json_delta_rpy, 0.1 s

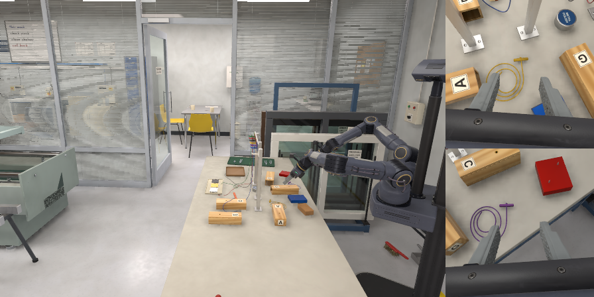R 638 -160 961, 66 3 -75, 5 -100 0, 53. L 621 233 964, 61 12 -78, 20 -98 1, 53. Base. Camera -83 1811 1637, 58 -77 -27, -80 -60 1

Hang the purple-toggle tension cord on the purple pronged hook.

{"right": {"position": {"x": 12.8, "y": 8.7, "z": -18.1}, "rotation": {"roll": 0.0, "pitch": 0.0, "yaw": -0.6}}, "left": {"position": {"x": 10.7, "y": 0.2, "z": -19.0}, "rotation": {"roll": 0.3, "pitch": 0.5, "yaw": 2.6}}}
